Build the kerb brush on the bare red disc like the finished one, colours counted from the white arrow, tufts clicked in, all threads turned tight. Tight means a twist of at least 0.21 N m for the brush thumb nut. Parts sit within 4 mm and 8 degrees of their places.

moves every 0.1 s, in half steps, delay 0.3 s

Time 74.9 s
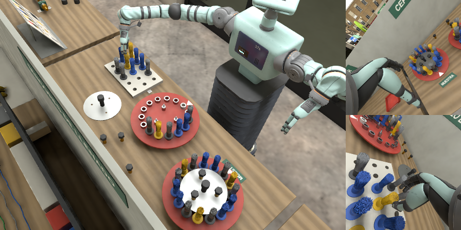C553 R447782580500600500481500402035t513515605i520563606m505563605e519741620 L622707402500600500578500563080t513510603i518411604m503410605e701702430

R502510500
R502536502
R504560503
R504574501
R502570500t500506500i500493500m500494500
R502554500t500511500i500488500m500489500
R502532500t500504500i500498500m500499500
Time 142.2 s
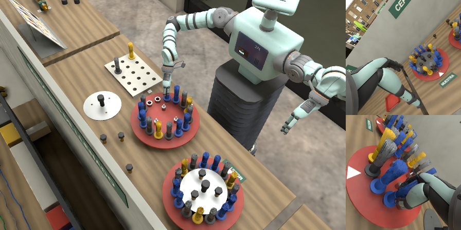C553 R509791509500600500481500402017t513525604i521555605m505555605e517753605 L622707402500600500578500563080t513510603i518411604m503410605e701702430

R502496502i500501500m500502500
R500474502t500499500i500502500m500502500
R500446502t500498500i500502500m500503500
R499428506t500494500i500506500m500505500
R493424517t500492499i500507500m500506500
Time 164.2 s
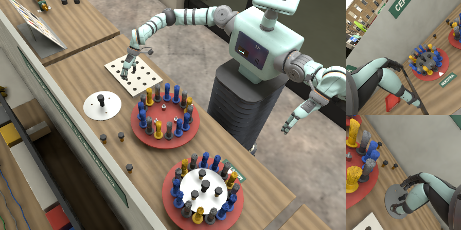C553 R459767515500600500437500422050t513508604i520571605m506571605e509735597 L622707402500600500578500563080t513510603i518411604m503410605e701702430

R481498507500512502500
hold
R502496502
hold
B501500500
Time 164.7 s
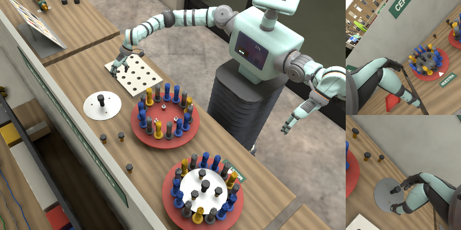C553 R448767517500600500422500437050t513508604i520571605m506571605e507734592 L622707402500600500578500563080t513510603i518411604m503410605e701702430

B509497500
B522493500
B536489499
B546486499
B550485499
B547486500
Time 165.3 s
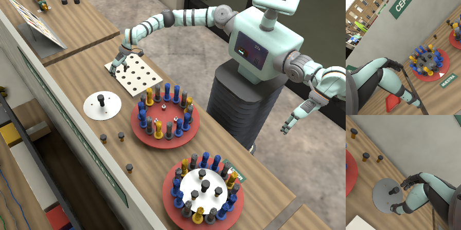C553 R446766516499600500422499437050t513508604i520571605m506571605e503734590 L620706401499600499578501563080t513510603i518411604m503410605e697702428

B538488500
B525492500
hold
hold
hold
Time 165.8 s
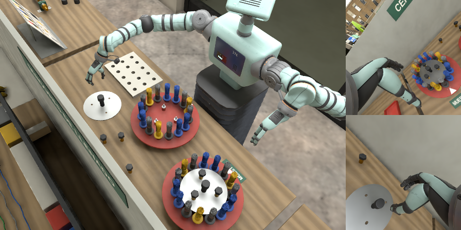C553 R416769505501600501422501437050t513508604i520571605m506571605e477734581 L589707389501600500578499563080t513510603i518411604m503410605e671703418

hold
hold
hold
hold
hold
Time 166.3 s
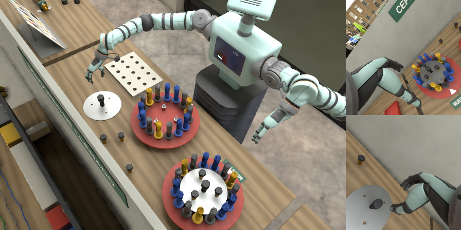C553 R419766506499600500422500437050t513508604i520571605m506571605e477734581 L593706390499600499578501563080t513510603i518411604m503410605e671702418

hold
hold
R504518503
R502544502
R502566502
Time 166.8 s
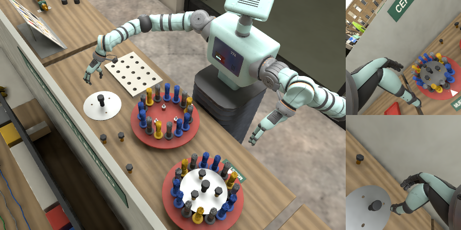C553 R417767505500600500422500437050t513508604i520571605m506571605e477734581 L591707389500600500578500563080t513510603i518411604m503410605e671702418

R502580502
R503580505
R503572505
R504554503
R502534500
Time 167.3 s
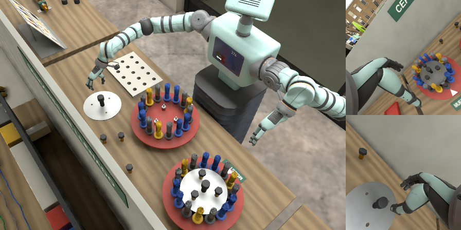C553 R418784506500600500422501437050t513508604i520571605m506571605e479743581 L591707389500600500578500563080t513510603i518411604m503410605e671702418

R502516502
hold
hold
hold
hold
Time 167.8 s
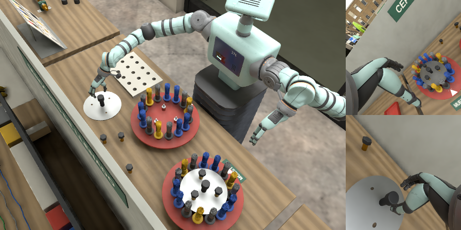C553 R418795506500600500422500437050t513508604i520571605m506571605e481747580 L591707389500600500578500563080t513510603i518411604m503410605e671702418

hold
R500496502
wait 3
R504518501
R504538501
R502540502
R502532502
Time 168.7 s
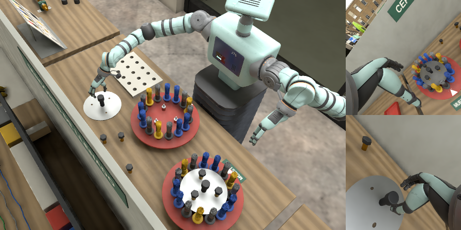C553 R418795506500600500422500437050t513508604i520571605m506571605e481747580 L591707389500600500578500563080t513510603i518411604m503410605e671702418

R502516502
hold
hold
Rt500503500i500497500m500497500
Rt500509500i500491500m500492500
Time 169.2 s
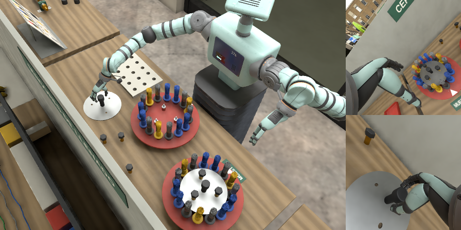C553 R419804506500600500422500437050t513508604i520571605m506571605e482751578 L591707389500600500578500563080t513510603i518411604m503410605e671702418

Rt500512500i500488500m500488500
Rt500511500i500488500m500488500
Rt500510500
Rt500504499i499498499m500499499
Rt501515496i499494498m499495497
Rt502524492i498489497m499490495
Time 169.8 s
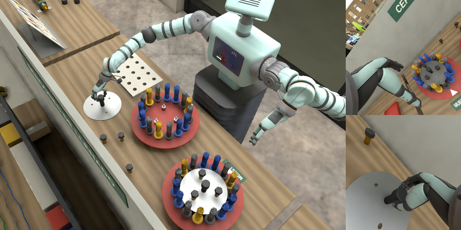C553 R418803506500600500422500437030t513517605i521560606m506560606e482751578 L591707389500600500578500563080t513510603i518411604m503410605e671702418

Ri499488497m499489496
Rt502525491i498485496m500486495
Rt502525492
Ri498485496m500486496
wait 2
R502494502
R502476502
R502452500
R502424500
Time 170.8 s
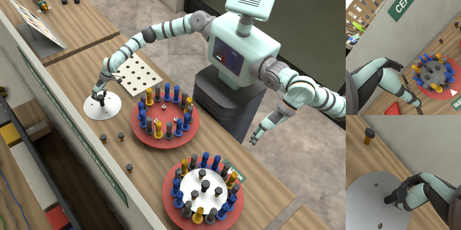C553 R419803506500600500422500437028t513519604i520560605m505560605e482751578 L591707389500600500578500563080t513510603i518411604m503410605e671702418

R504402501
R504392503
R504388501
R509390497500492500500
R519394495500486500500
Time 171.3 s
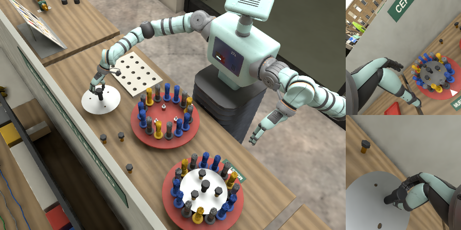C553 R419784506500600500422500437028t513519604i520560605m505560605e480743581 L591707390500600500578500563080t513510603i518411604m503410605e671702418

R541406489500482500500
R564422483498480500500
R583446476498480500500
R594464472500482500500
R599476471500482498500
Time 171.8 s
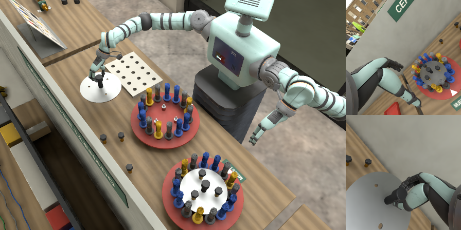C553 R427759503499600500431499428028t513519604i520560605m505560605e477732584 L591707389500600500578500563080t513510603i518411604m503410605e671702418

R601484469500480498500
R601486469500480498500
R601484469500480498500
R603482469498480498500
R603484469498480498500
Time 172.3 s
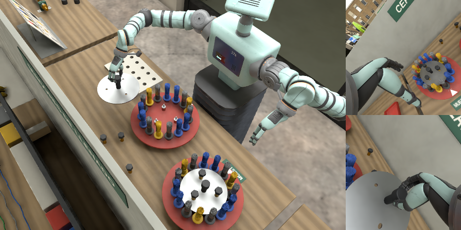C553 R450754496499600500443500418028t513519604i520560605m505560605e478729586 L591707389500600500578500563080t513510603i518411604m503410605e671702418

R601484469500480500500
R601484469500480500500
R601482469500480498500
R601484471498480498500
R596484472498482498500
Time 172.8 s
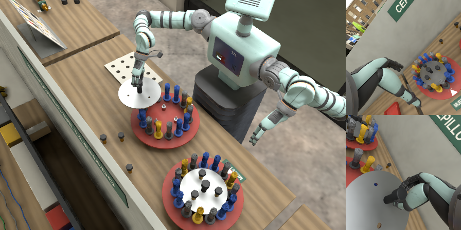C553 R477751487499600500459500409028t513519604i520560605m505560605e476728581 L591707389500600500578500563080t513510603i518411604m503410605e671702418

R588488475500482498500
R570504482500484500500
R549520488498488500500e503528470
R525524494498492498500
R510522502500494498500
